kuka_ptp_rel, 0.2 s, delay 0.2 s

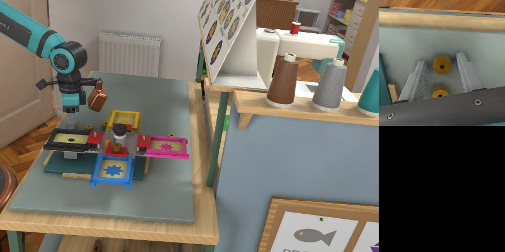R joints 24 -4 116 0 68 -30, 544 -220 28, 0 0 -100, -10 99 0, 43. Camera 641 -1324 620, 22 86 -46, 97 -19 11

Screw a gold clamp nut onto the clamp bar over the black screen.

GRIP(0.3)
